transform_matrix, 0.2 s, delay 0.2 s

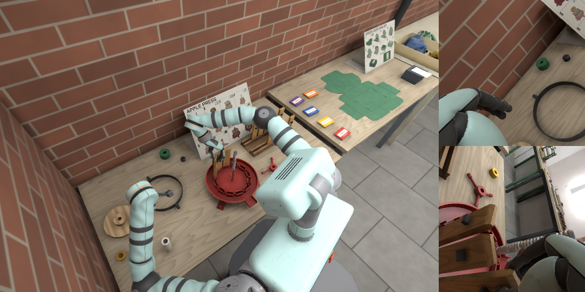R 497 -169 202, -18 26 -95, -83 -56 0, 7, tips 13 28 104, 18 48 105, 4 47 105. L 528 168 270, -3 -4 -100, -94 34 1, 81, tips 13 10 103, 18 -89 104, 3 -90 105. Base. Camera 63 346 1092, 41 -50 -76, -75 -66 3
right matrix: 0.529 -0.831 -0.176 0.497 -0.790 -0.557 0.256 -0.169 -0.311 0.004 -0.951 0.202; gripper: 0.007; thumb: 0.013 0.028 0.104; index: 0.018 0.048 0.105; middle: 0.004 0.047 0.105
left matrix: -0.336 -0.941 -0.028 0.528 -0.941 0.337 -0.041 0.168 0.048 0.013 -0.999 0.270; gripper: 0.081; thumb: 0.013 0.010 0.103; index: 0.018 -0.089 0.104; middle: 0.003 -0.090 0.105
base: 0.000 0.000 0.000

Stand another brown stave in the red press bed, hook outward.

right matrix: 0.528 -0.831 -0.175 0.497 -0.790 -0.557 0.256 -0.168 -0.310 0.003 -0.951 0.192; gripper: 0.000; thumb: 0.014 0.038 0.102; index: 0.017 0.043 0.103; middle: 0.003 0.043 0.102
left matrix: -0.336 -0.941 -0.028 0.528 -0.941 0.337 -0.040 0.168 0.047 0.013 -0.999 0.270
